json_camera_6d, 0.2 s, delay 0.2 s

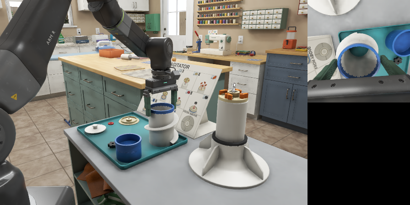R 29 25 883, 2 95 31, -80 20 -56, 110. Base. Camera 437, -2 -95 -31
{"arm": {"position": [0.029, 0.025, 0.883], "rotation": [0.595, 0.235, -0.768, -0.803, 0.199, -0.561], "gripper": 0.110}, "base": [0.000, 0.000, 0.000]}

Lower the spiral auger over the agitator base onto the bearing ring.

{"arm": {"position": [0.029, 0.027, 0.884], "rotation": [0.595, 0.233, -0.769, -0.803, 0.203, -0.560], "gripper": 0.090}, "base": [0.000, 0.000, 0.000]}
